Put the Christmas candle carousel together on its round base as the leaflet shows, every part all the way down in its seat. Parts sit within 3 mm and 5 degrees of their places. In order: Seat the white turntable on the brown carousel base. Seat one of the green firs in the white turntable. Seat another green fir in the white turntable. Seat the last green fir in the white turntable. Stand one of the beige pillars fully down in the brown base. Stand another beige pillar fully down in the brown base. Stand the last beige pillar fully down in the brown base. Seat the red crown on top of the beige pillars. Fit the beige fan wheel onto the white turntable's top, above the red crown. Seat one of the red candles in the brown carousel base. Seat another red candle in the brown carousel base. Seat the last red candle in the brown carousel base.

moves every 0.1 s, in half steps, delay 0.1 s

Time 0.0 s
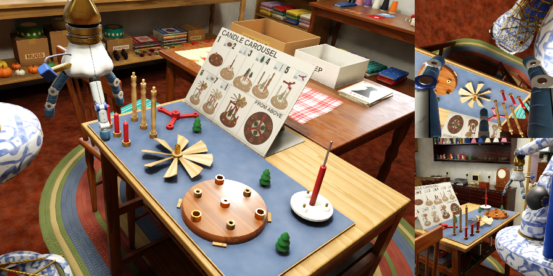C531 R449589410499600500448499586142t500418647i571541647m429541647e374503389

hold
R515500513500502500500t500506500i495497500m505497500
R536498534500508500500t500512500i490494500m510494500
R558498550500520500500t500511500i490494500m510494500
R568496559500536500500t500509499i491495499m509495499
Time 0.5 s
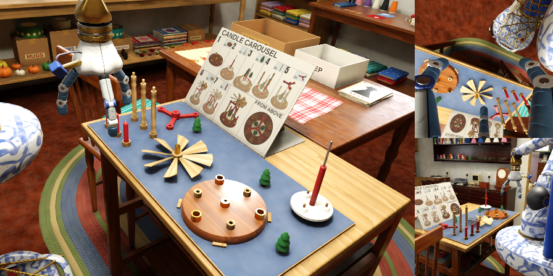C531 R456589416499600500455499589126t500429647i562535647m438535647e382503393

R569496563500548498500t500506500i491495500m509495500
R564496560500552498500t500505500i490495500m510495500
R562496554500552498500t500506500i490494500m510494500
R562498552500552498500t500507500i490494500m510494500
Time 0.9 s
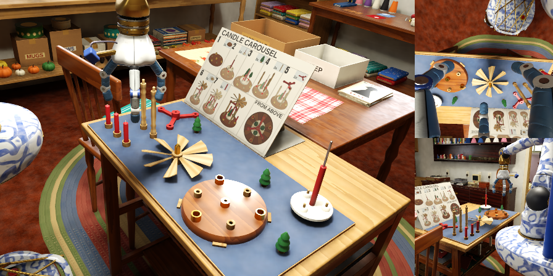C531 R470588429499600500491500600104t500436647i550529647m450529647e398504400

R560498552500552498500t500508500i490494500m510494500
R558496552502552496500t500508500i490494500m510494500
R558498552502552498500t500508500i490494500m510494500
R560498552500552498500t500508500i490494500m510494500
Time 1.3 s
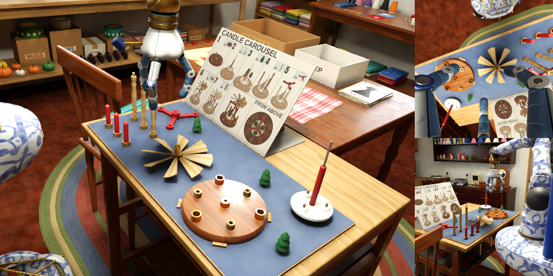C531 R483588440499600500531500595079t500446647i539522647m461522647e412509406

R560498554500552498500t500508500i489494500m511494500
R560496554500552498500t500511500i489494500m511494500
R560496552500552498500t500512500i489494500m511494500
R562498554502552498500t500512500i494496500m506496500e559550536
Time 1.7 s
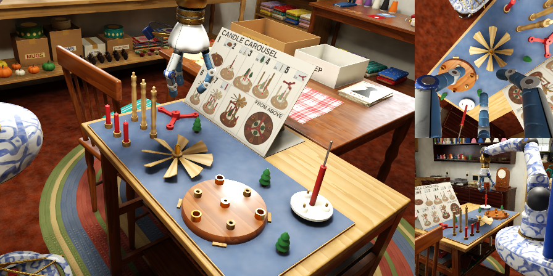C531 R497587452499600500565501576052t500459647i526515647m474515647e425517416

R564498556502546498500t500512500i495497500m505497500e563560538
R568498555500540498500t500513500i496498500m504498500e564570554
R560498552500528498500t500501499i497498499m503498499e552566561
R543500539500514498500t500506498i489494496m511494496e538556554
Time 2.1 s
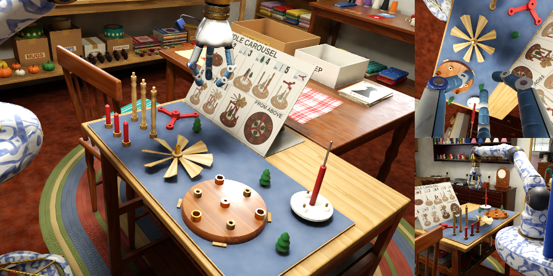C531 R512587465499600500585501553034t500471646i520512646m480512646e439531428

R525500520t500504500i499499500m501499500e520534533
Rt500503501i501501501e507512512
R502500500500500498500t500503501
R500498500t500502500
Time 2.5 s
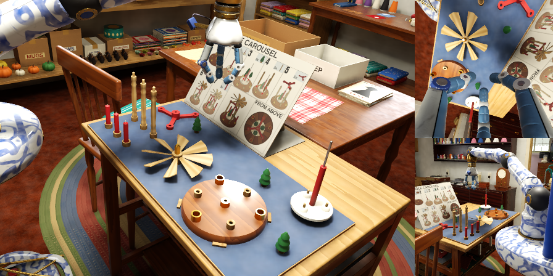C531 R514587466500600500586500552029t500475647i519511647m481511647e442536432

Rm499501500
hold
B501497500
B503489500
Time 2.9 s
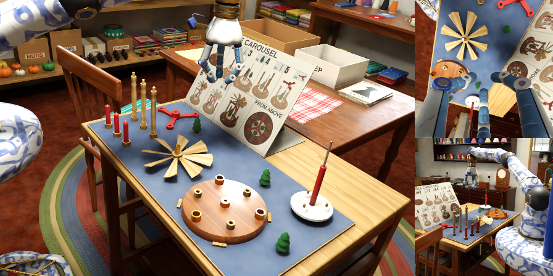C531 R515586466500600500586500552030t500477647i519511647m480511647e442536432

B507478500
B510468500
B513458500
B515451500
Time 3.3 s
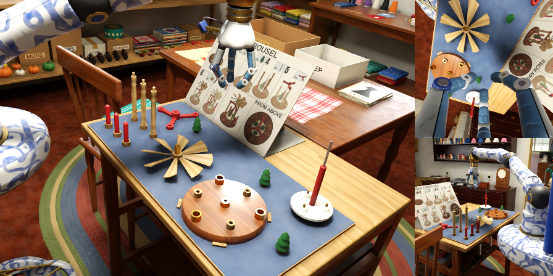C531 R525587457500600500586500552030t500477647i519512647m480512647e452536422

B517445501
B518440501
B519437500
B519437500
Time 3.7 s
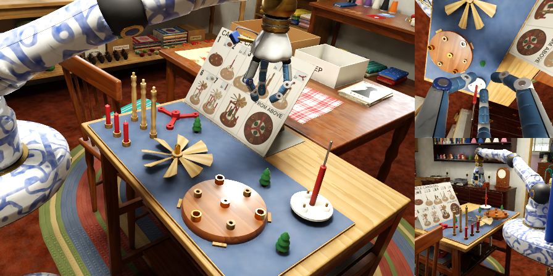C531 R545587439500600500585500552030t500477647i519512647m480512647e472536405

B518439500
B517443500
B516449500
B514457501
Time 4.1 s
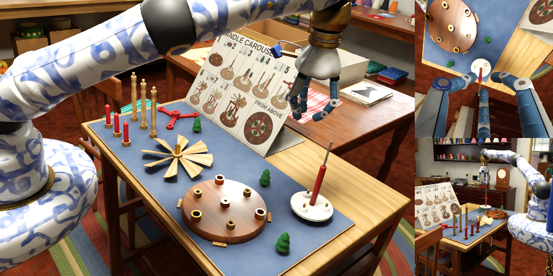C531 R564587422500600500585500552030t500477647i519512647m480512647e492536387

B510466501
B507476500
B504487500
hold
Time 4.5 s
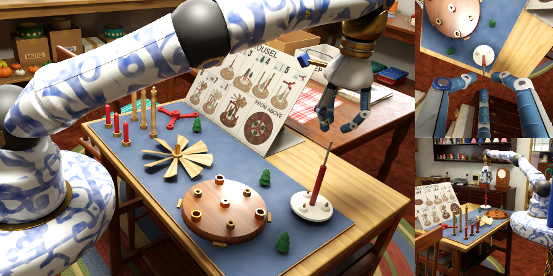C531 R573587414500600500585500552030t500477647i519512647m480512647e500536380

hold
hold
hold
E502501
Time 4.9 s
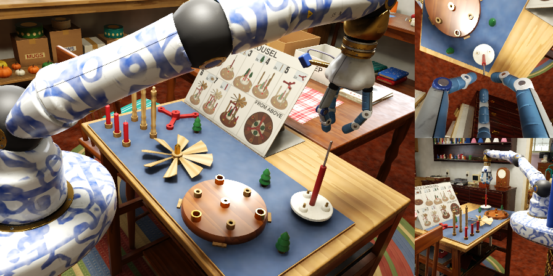C531 R573587414500600500585500552030t500477647i519512647m480512647e500536380

E519507
E549518
E582530
E605538
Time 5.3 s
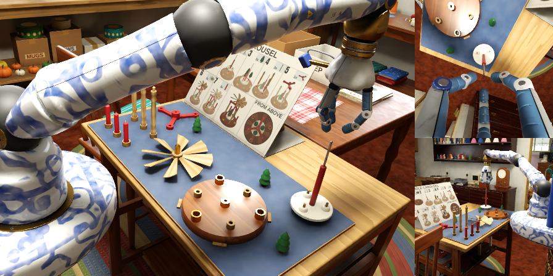C531 R573587414500600500585500552030t500477647i519512647m480512647e500536380

E610540
E595535
E564523
hold
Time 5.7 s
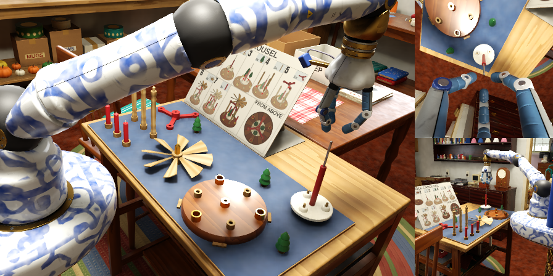C531 R573587414500600500585500552030t500477647i519512647m480512647e500536380

hold
hold
hold
hold
hold
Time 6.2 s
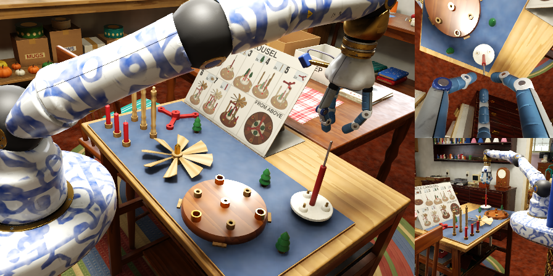C531 R573587414500600500585500552030t500477647i519512647m480512647e500536380

R501528498
R502556497
R503570495
R501570498
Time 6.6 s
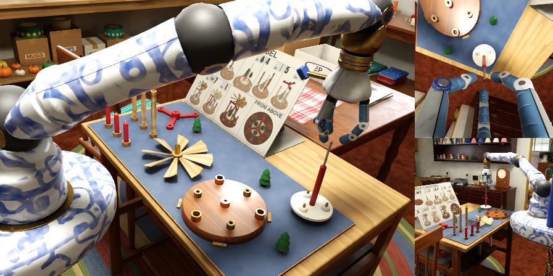C531 R573599414500600500585500552030t500477647i519512647m480512647e501538377

R501572498
R501568498
R500554500
R500540500
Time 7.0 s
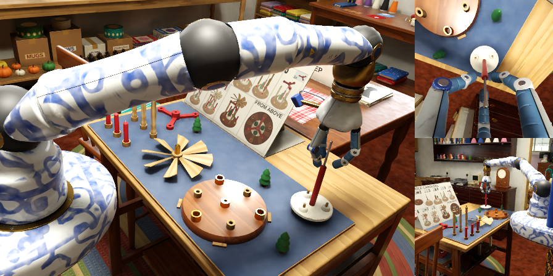C531 R573611414500600500585500552030t500477647i519512647m480512647e503542373

R500520500
hold
hold
R500500500t500503500i497498500m502499500
Rt500505500i496497500m504497500
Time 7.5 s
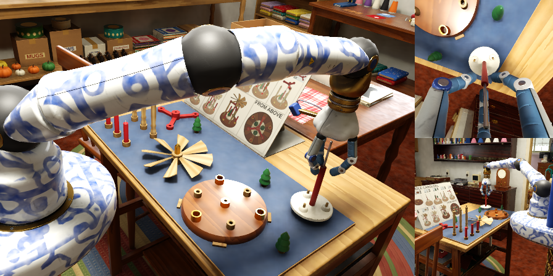C531 R573614414500600500585500552029t500477646i519512647m480512647e504543373

Ri495497500
Rt500505500i495497500m504497500
Rt500505500i495497500m505498500
Rt500505500i495497500m505498500
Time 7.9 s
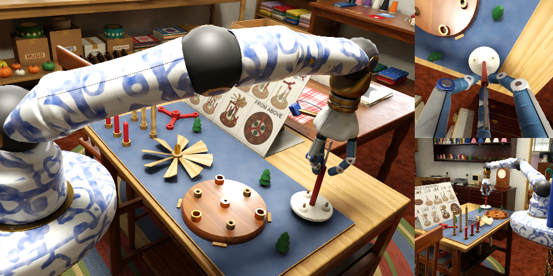C531 R573614414500600500585500552018t500483647i514508647m484509647e504543373

Rt500505500i495497500m505498500
Rt500505500i495497500m505497500
Rt500503498i494497497m505497497
Rt500511494i484491490m515491491
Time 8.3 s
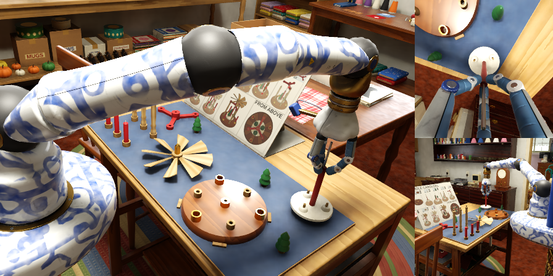C531 R573614414500600500585500552010t500487647i511506648m488507648e503543373

Rt500518489i476486481m524486482
Rt500520487i474485479m526486480
Rt500519488
Ri475486481
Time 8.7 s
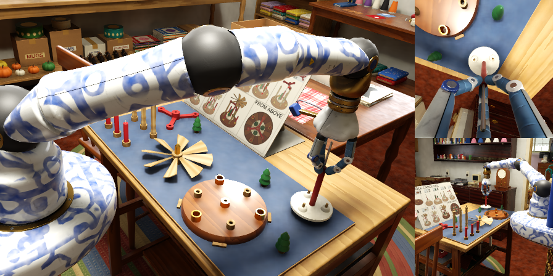C531 R573614414500600500585500552007t500489645i509505646m489506646e504543373

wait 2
R498476499
R498452499
R496440500
R490436501
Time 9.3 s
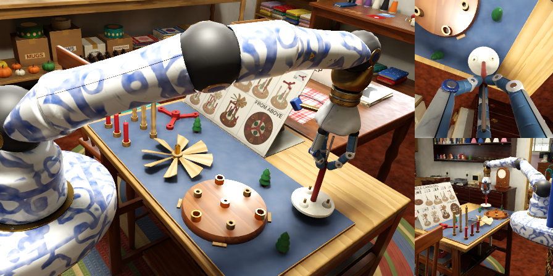C531 R573607414500600500585500552006t500490645i511503646m488505646e502540374

R467432500t500514492i472494482m527488481
R438430496500498500500i477493484m518488486e456428469
R410438492t500511493
R414458493499498502500t500495505i497503502m497499504
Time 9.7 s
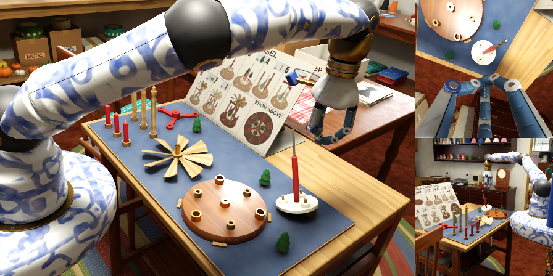C531 R564593413501600500585499553000t500496642i508500645m496505643e493526367

R454482497t500496505
Rt500497504i495503501m500498502
Rt500502501i494501499m504497500
Rt500503498i493498496m505497497
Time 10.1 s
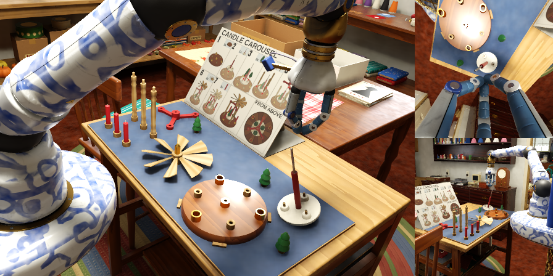C531 R555589413500600500585500553001t500492647i508503648m493505647e489522365

R500500500500500500500t500504498i493497496m506497497
R500500500i492497496
Ri493497497m505497497
hold
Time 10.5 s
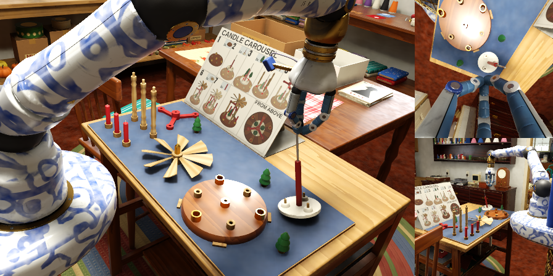C531 R555589413500600500585500553000t500493646i507503647m494504647e489522365

hold
R494492525493506493500
R489486547486512484500t500501499i496498497m502498498
R487484553482516479500t500493500i504503499m495502499
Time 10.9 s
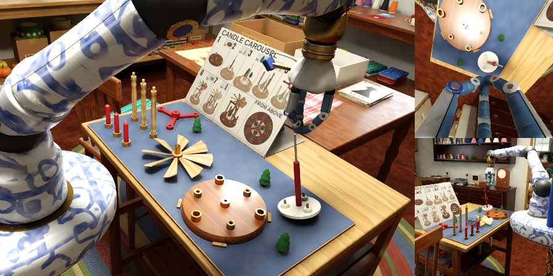C531 R554588416504600496586499551000t500493646i507503647m494504647e488519369

R490488546482516479500t500487500i511507499m488506500
R495504537484516480500t500486500i512508499m487507500
R498522529486514481500i510506500
R504536512490510486500e512512515
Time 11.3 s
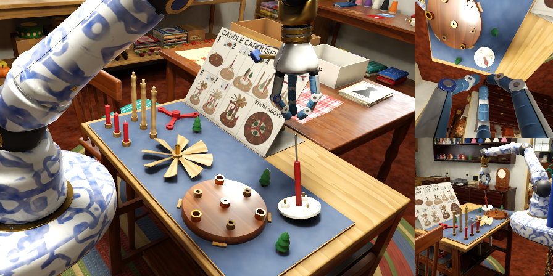C531 R553589426519596480591490540025t500479646i518510646m482510646e486517379

R506538499494506491500e517518499
R506524494e509510497
hold
R500500500
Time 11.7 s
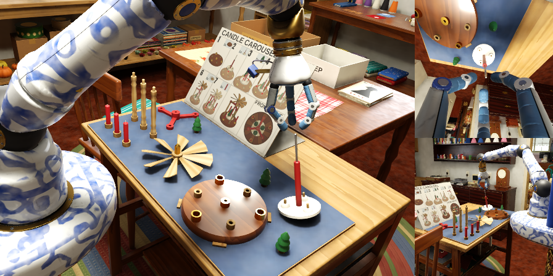C531 R554594425522595477592488538029t500477646i520511646m480511646e489519379

hold
R501504498
R508522495499500502500
R515542491498500503500e529534492
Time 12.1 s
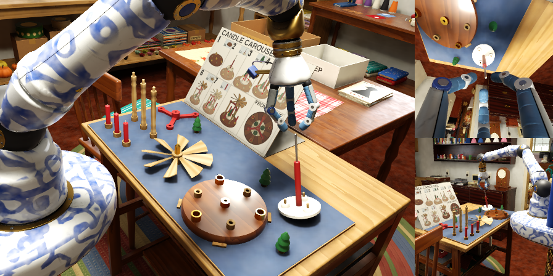C531 R554595425522595477592488538030t500477646i520511646m480511646e490520379

R518556487498502503500e534540488
R517560485
R512560484499500502500
R511556486
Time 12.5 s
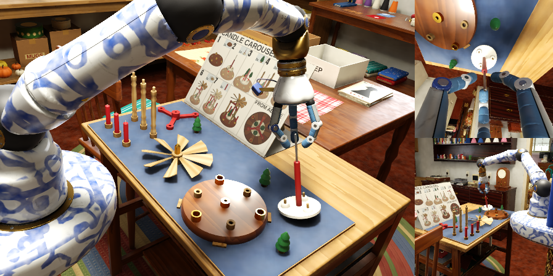C531 R558607422519595476592491537030t500477646i520511646m480511646e496528377

R510544488
R506530490
R503516495
hold
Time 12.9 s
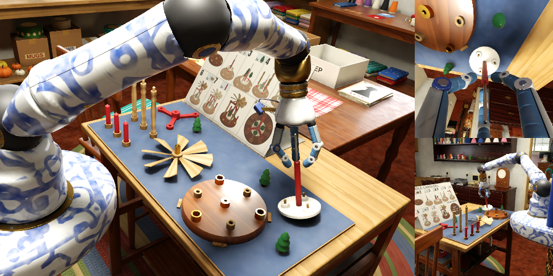C531 R560616420519595475592491537030t500477646i520511646m480511646e498531376

hold
Rt500501500i498499500m502499500
Rt500504500i496498500m504498500
Rm504498500
Rt500504500i496498500m504498500
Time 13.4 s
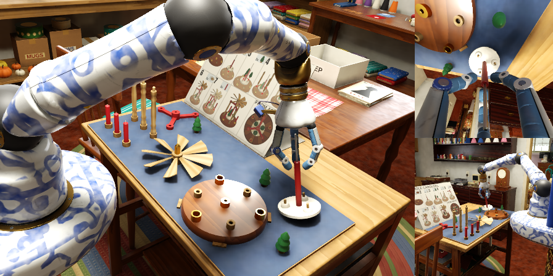C531 R560616420519595475592491537025t500480646i518510646m482510647e498531376

Rt500504500i496498500m504498500
Ri496498500m504498500
Rt500504500i496498500m504498500
Rt500504501i496498500m504498500
